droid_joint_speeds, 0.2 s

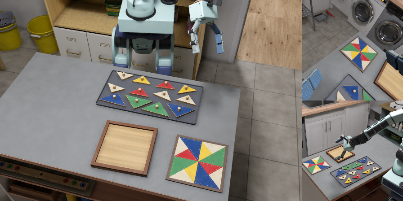R joints -67 3 -22 127 107 -22 57, 472 300 318, 72 19 -67, 59 -67 45, 138. Torso joints 407. Camera 1375 163 1074, -66 -6 -75, -8 100 -1

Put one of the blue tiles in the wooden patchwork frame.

[1.61, 0.18, 1.73, -0.25, 0.47, -0.61, 0.30, 0.00, 0.002]
